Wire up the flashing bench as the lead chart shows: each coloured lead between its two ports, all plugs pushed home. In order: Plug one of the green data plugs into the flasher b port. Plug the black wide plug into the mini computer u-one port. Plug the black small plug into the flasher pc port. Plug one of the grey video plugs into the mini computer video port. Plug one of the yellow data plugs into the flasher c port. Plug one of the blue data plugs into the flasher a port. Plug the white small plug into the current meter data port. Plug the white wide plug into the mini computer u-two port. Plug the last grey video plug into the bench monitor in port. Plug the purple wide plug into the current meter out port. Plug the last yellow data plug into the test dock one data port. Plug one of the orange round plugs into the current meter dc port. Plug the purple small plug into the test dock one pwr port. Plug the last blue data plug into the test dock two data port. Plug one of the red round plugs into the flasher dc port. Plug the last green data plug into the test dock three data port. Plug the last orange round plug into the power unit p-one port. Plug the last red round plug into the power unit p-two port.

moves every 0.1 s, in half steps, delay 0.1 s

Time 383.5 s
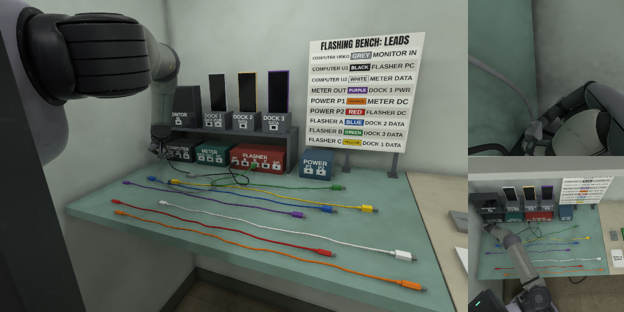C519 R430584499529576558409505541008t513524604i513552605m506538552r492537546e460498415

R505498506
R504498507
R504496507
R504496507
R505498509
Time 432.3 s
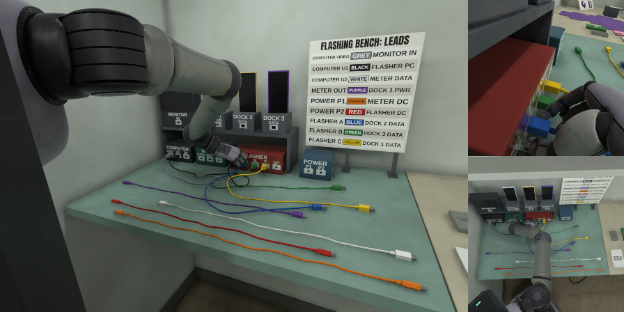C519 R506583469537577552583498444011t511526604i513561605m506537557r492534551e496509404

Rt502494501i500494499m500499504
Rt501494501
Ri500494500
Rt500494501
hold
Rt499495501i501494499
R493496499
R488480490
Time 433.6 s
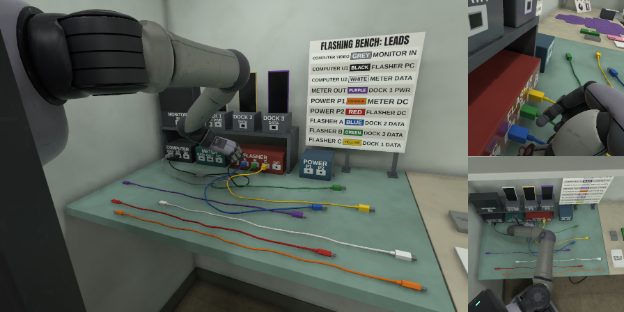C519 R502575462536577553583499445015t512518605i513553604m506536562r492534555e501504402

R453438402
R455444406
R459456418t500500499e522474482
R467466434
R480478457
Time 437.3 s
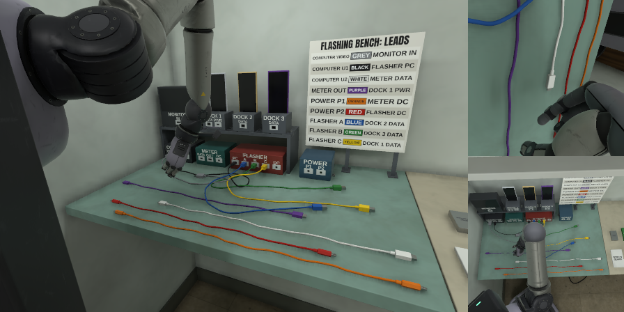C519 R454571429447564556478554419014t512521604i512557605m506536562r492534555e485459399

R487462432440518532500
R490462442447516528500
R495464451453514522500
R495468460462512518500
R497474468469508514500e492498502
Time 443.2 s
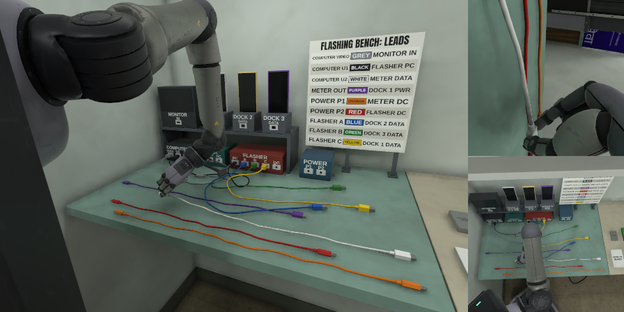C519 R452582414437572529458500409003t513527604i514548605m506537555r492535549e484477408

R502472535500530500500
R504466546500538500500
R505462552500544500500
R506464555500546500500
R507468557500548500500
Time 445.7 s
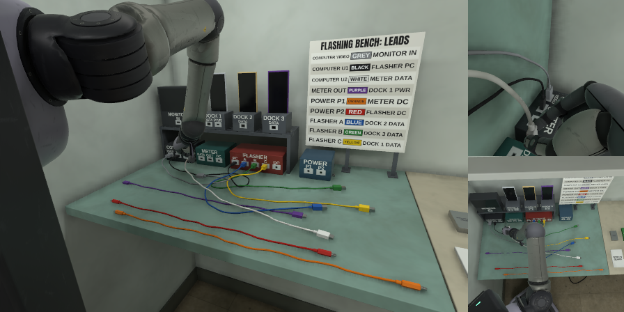C519 R461576474527572564408500540003t513528604i515548605m506538553r492536548e488476406

R508508520t502511497i500490497r500501499
R503500505502502499500t502506498i500494498
Rt502505499i500496499e490496503
Ri501495498m500500501r500499501
R497498499
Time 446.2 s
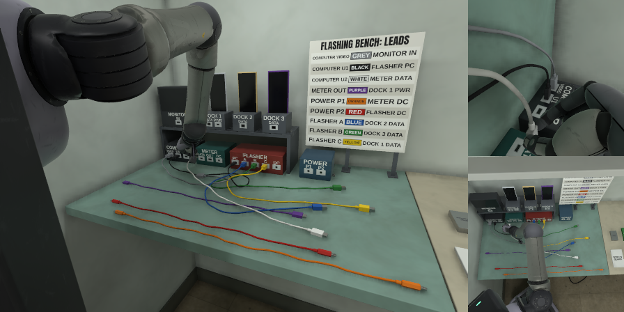C519 R462577478530572563410500543004t514527604i513549605m506538553r492537547e486480408

Rr500499502
hold
R498510501498500501500
R497530508492500502500
R502540517490498503500
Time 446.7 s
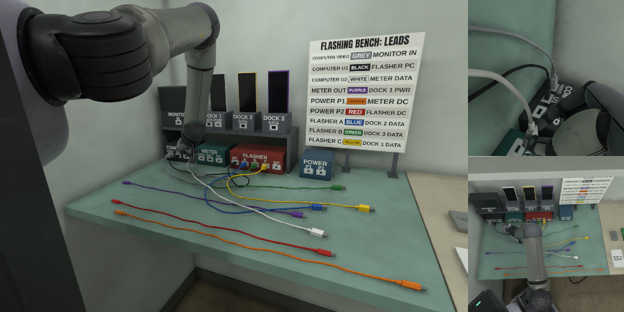C519 R462578478530572563410500543004t514527604i514549605m506538554r492535549e485479408

R509534529
R511518530
R508506520
hold
Rt500506498m500500501
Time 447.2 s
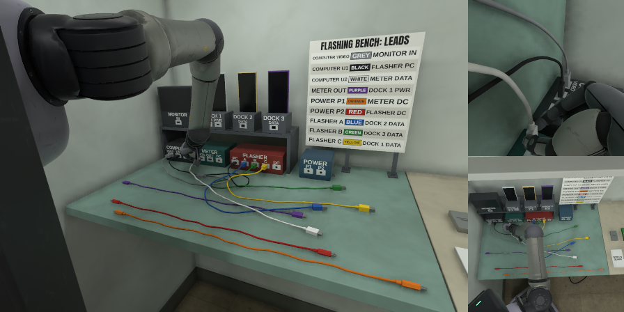C519 R464584483528575560409500542004t514527604i514549605m506538554r492535549e487487409

hold
hold
R500498500
R502498504503500501500
R504496507
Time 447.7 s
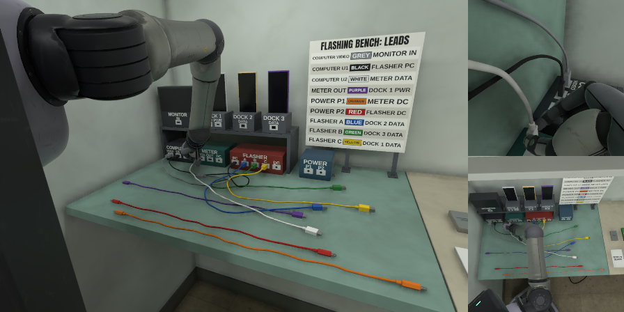C519 R464584483528575560409500542004t513527604i513549605m506538555r492535549e487487409

R504496507
R504498507
R504498507
hold
R501498506t500506498i501494498
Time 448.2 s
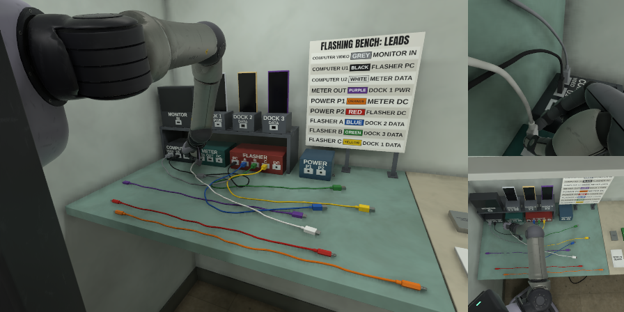C519 R465583485528574561409500542003t514527604i514549605m506538555r492535549e488489409

Rt499507498i501493498m500500499r500500499
Rt499509497i501491497
R502498504t499510497i501490497m500500498
Rt500511496i502489496r500501499
Rt500513496i502487496
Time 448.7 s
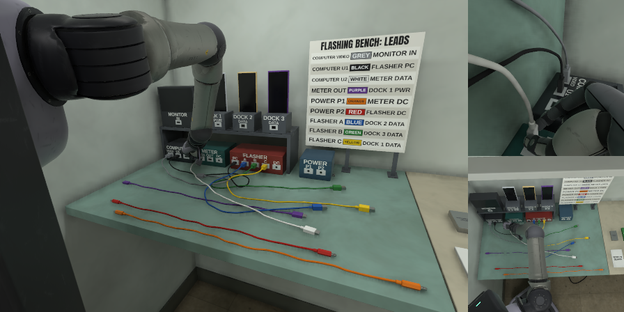C519 R465584485528574561409499542003t514528604i513548605m506538553r492535548e488489409

hold
Rt501520492i503480491
R503498505t502527487i505473485
R506498508i505472484
R506500508t502528487i504472484
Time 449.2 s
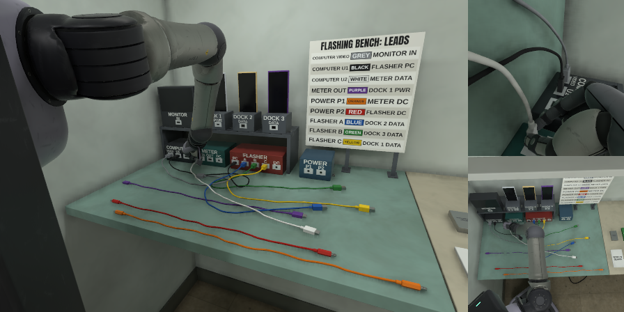C519 R465584485528574561409499542001t513529603i515548605m506537553r492536547e488489409

R507500510
R508500511
hold
hold
hold
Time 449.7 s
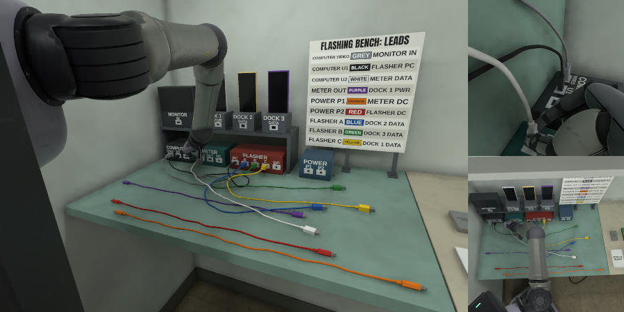C519 R466583485528575561409500542001t513529603i515548605m506537553r492536547e489490409

hold
R506500512502504499500t505535479i507465476
R507500514502508499500t506537477i508463474
R507500514502508499500i508463473
R507500514502508499500
R509502513
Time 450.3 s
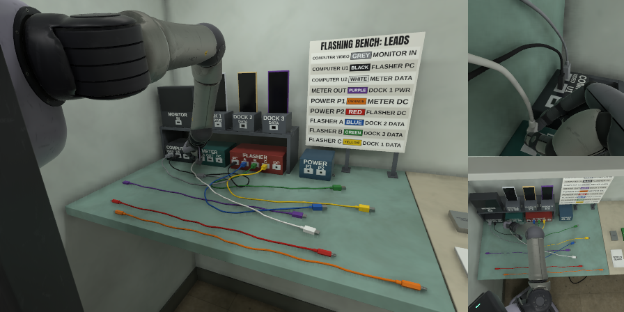C519 R465583486529574560410500544000t514530603i514548605m506537553r492536547e488490409

hold
Rt503535478i509461472
hold
hold
Rt501533480i509460471
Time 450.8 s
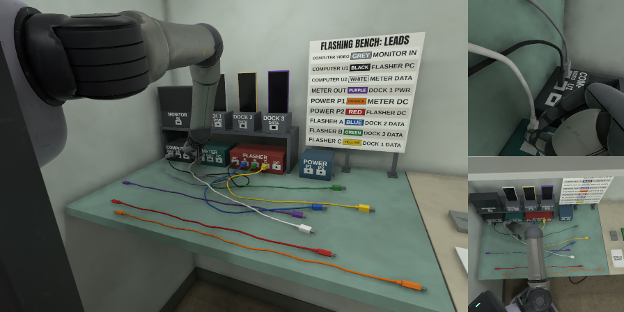C519 R466583487530574560411499546000t516532602i513550606m506537553r492536547e487490410

R504500503t500528485i508465478
R502500499t499524488i507468482
R499500494t498521491i505471485
R498500492t498519492i505474487
R498498492t499518493i505476489
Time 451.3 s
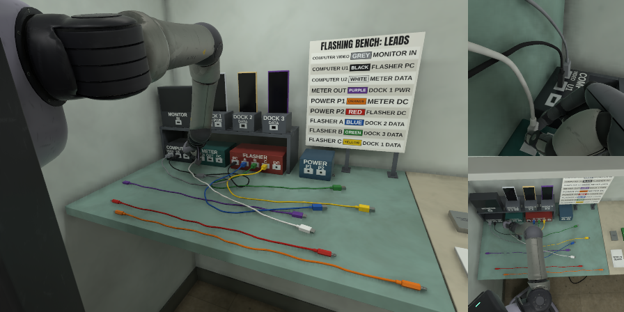C519 R465584486530574560411499546000t514530603i513549606m506537553r492536547e487489410

Ri504478490
Rt501512496i503484494
Rt501507498i502490497
hold
Ri500491497
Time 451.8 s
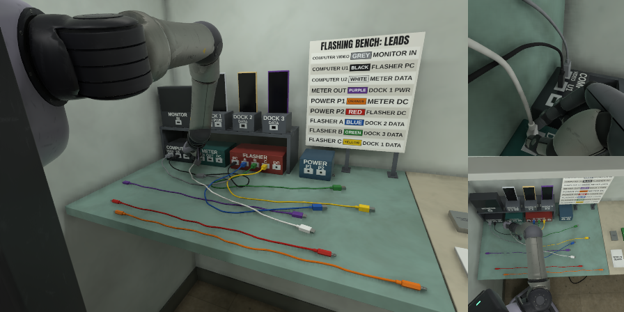C519 R466583486531574560411499546002t512528604i515548606m506537553r492536547e486488410

R499498498t501512497i501487495
R502498504t502513496i502486494
R505500509t502514495i502485494
R507500510
R507500510t501516495i502484494
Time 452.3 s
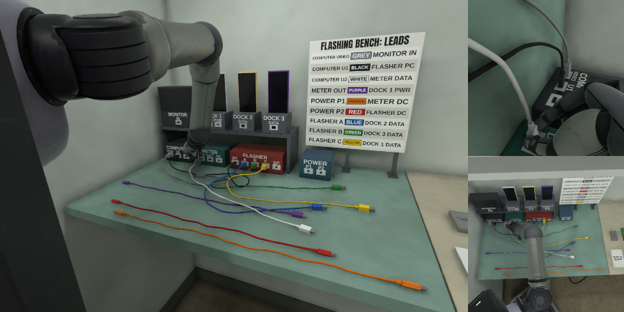C519 R466584486531574560411500546003t512528604i514548605m506537553r492536547e486489410

R507498510t501519493i503481492
R504498507t501522492i503478490
R498498501t502524490i504475488
R496498497t502526488i505473485
Rt503529486i505470483
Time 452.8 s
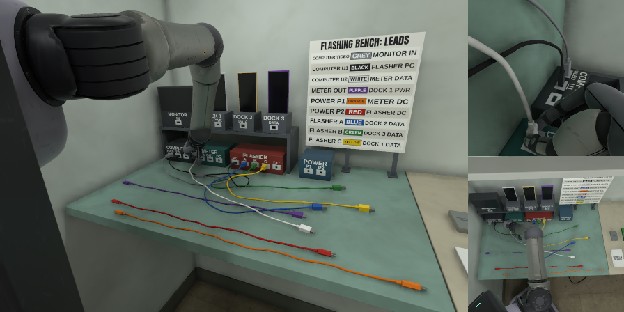C519 R466583486530574560411500546002t513528604i514548606m506537553r492536547e487489410

hold
hold
hold
Rt502516494i502484493
Rt500499500i500499500
Rt500498500i500501500
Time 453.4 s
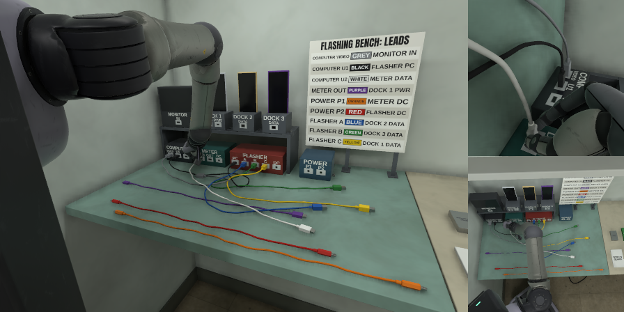C519 R466584486531574560411499546002t512528604i513548606m506537553r492536547e486489410

Rt500497500i500503500
Rt500497500i500503500
Rt500494500i500507499m500500502r500499502
Rt500496500m500498503r500498505
Rt500498500m500499506r500498506
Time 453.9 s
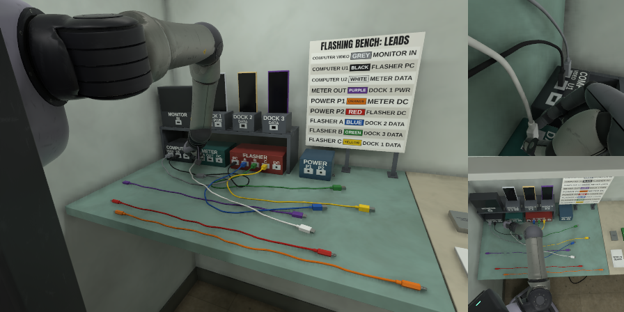C519 R466584486531574560411499546008t512524604i513552606m506537553r492536547e486489410

Ri499502500r500498505
Rm499500505r500499504
Rt501501500m499500504
Rm500500502
Ri500499500m500500502
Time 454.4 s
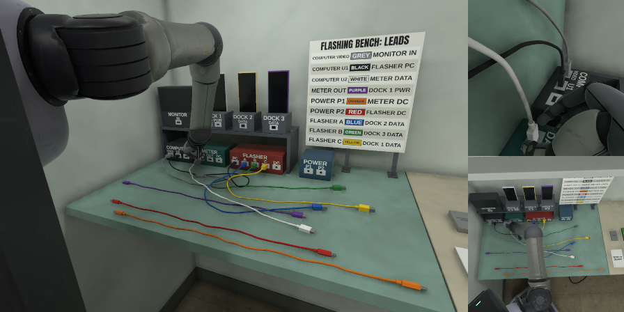C519 R466584486531574560411500546012t512522604i513557605m505536561r492533555e486489410

Rm500501501
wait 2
R494480488
R488462477
R478440457
R470430439
R461428421e474400480
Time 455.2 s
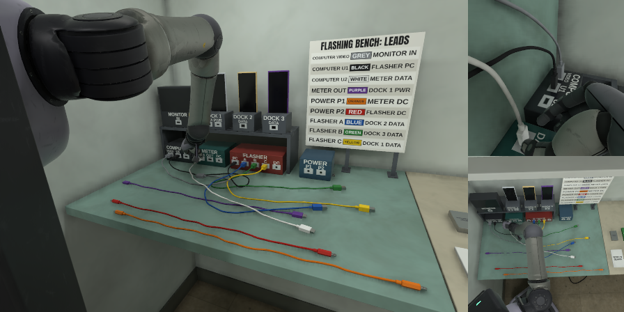C519 R464579484530574560411499546012t513522604i513556605m505537562r492534555e486483409

R457430410t500497500i500503500
R456438408
R458444411
R464454422
R472464438
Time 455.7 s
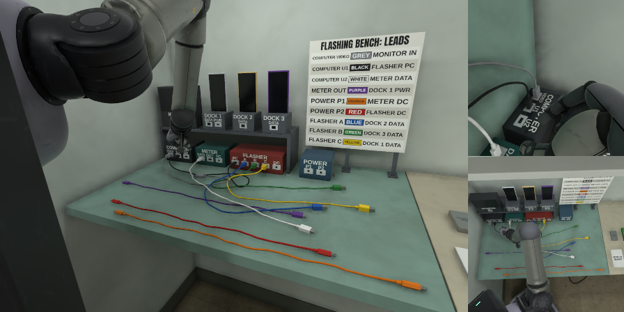C519 R456566467530574560411499546015t513520604i513559605m505537562r492534555e481465404

R481476460
R489488479
hold
hold
hold
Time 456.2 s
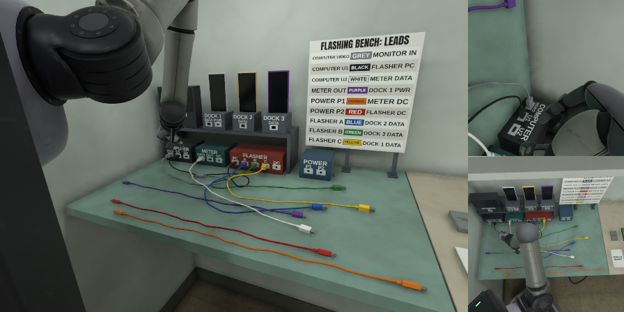C519 R453561459531574560411499546016t513520604i513559605m505537562r492534555e479459401

hold
R499500498498498496500
R503502492497490490500
R507508483495480482500
R513514473494466471500e508496494
R521518462492452459500e515494490
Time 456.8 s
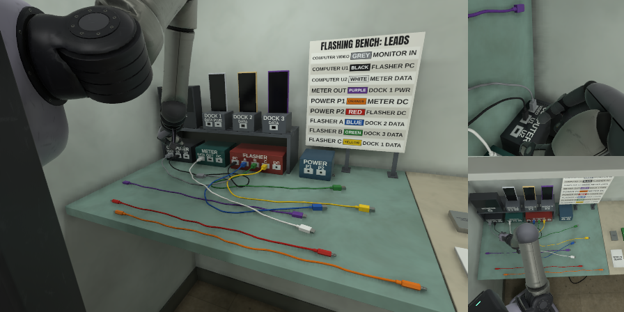C519 R454562457531573561409505540016t513520604i513559605m505537562r492534555e478458401

R530524450489436449500e520494487
R542528438486422439500e524490485
R554532427484408431500e527490482
R568532419484394422500e530490480
R584532411481382417500e531490477
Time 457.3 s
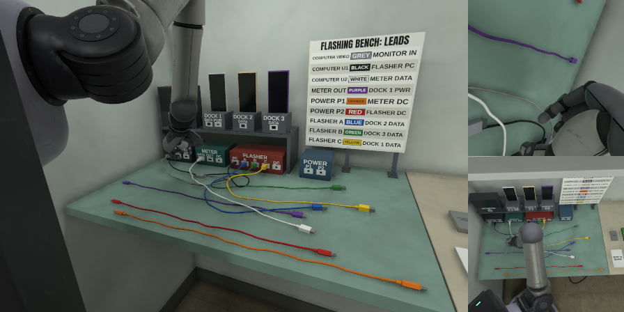C519 R461567447525567570410543492016t513520604i513559605m505537562r492534555e482457399

R600530402479370412500e534490475
R614524400475360409500
R627518397471352409500
R638510401466346409500e537492472
R645502402460340410500e537494472
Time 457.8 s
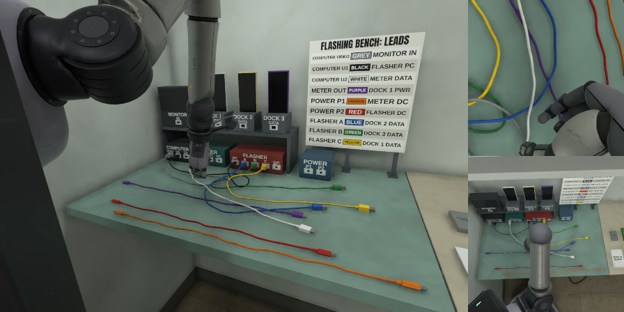C519 R482573428497570571490571430016t513520604i513559605m505537562r492534555e489455394

R646496399450336413500e534496473
R639494391439338422500e527498479
R628490386429344429500e521502484
R616486385420354438500e517502489
R604478392418362443500e515502490
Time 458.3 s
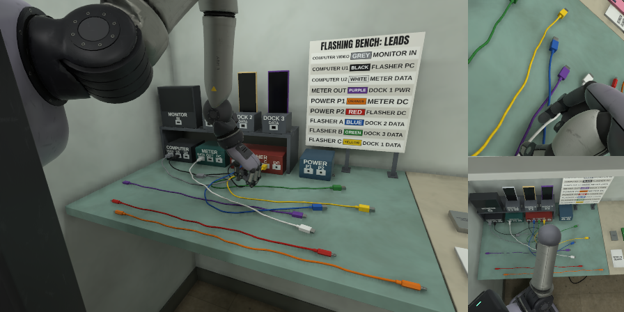C519 R510573406485596525590524463016t513520604i513559605m505537562r492534555e495454389

R593472402418374451500e513502491
R580468415420384456500e513502491
R568466428424398458500e511502492
R557466441430410462500e512502494
R547466453438422467500e510502493
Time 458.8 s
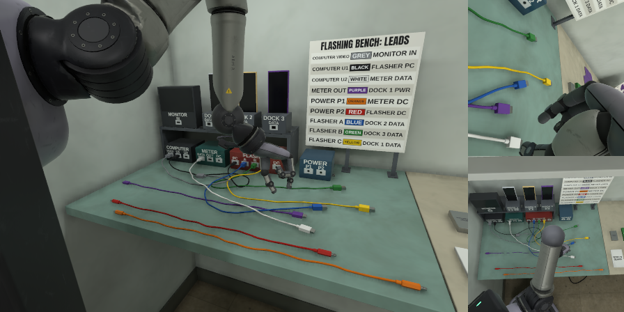C519 R529568386521593471590493542016t513520604i513559605m505537562r492534555e498454386

R537470463448434473500e508502494
R527474474457448478500e506500495
R518480482467460484500e505502497
R510486488478474489500e505502497
R505492493487486493500e504502498
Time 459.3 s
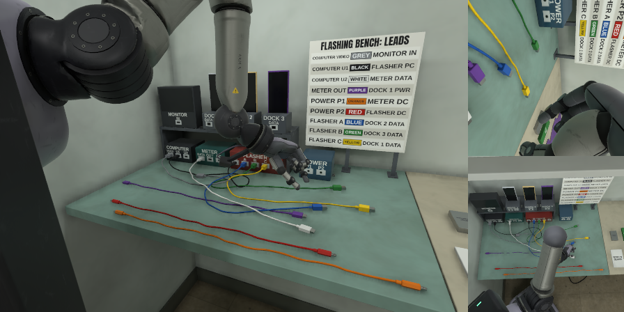C519 R537562380551575458565499576016t513520604i513559605m505537562r492534555e500454385

hold
hold
hold
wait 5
R496518502
R496538502
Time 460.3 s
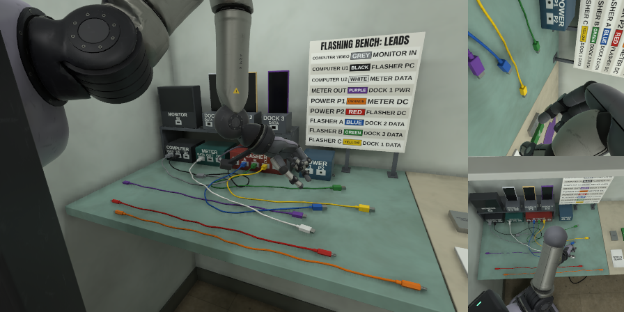C519 R538561379554572458562500579016t513520604i513559605m505537562r492534555e500454385

R498562501
R500572500
R499572498
R497560499e544570497
R496540497e531544495
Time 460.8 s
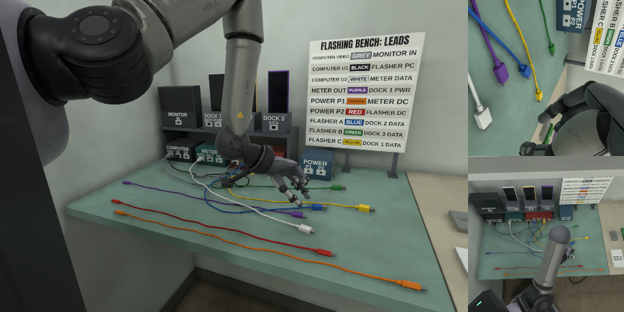C519 R538574379554572457562500579016t513520604i513559605m505537562r492534555e507466388

hold
hold
hold
hold
hold
R499516498500498500500t500501500i500499500
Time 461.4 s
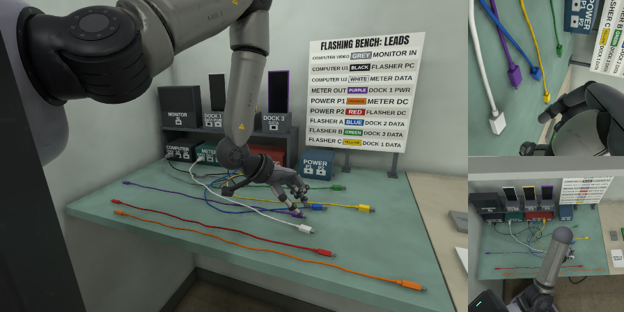C519 R538578379554572457562500579016t513520604i513559605m505537562r492534555e511471387

R499532498500496500500
R500550496500494500500t500505499i500495499
R500556496t500500501i500499500
R498550496
R499538498t500498501
